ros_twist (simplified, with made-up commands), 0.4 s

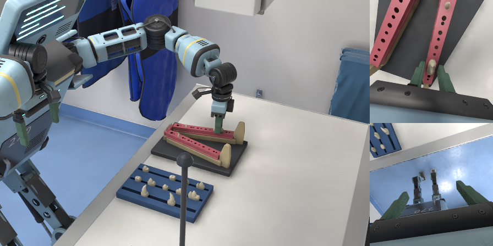R 271 -125 296, 0 0 -100, 0 -100 0, 110. L 573 413 78, 0 0 -100, -24 97 0, 30. Base. Camera 1052 -907 1015, -35 76 -55, 90 44 3

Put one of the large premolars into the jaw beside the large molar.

right_twist: {linear: {x: 0.000, y: 0.000, z: 0.000}, angular: {x: 0.00, y: 0.00, z: 0.00}}
right_gripper: {position: 0.110}
left_twist: {linear: {x: 0.010, y: -0.057, z: 0.114}, angular: {x: 0.00, y: 0.00, z: -0.04}}
left_gripper: {position: 0.030}
cmd_vel: {linear: {x: 0.000, y: 0.000}, angular: {z: 0.000}}
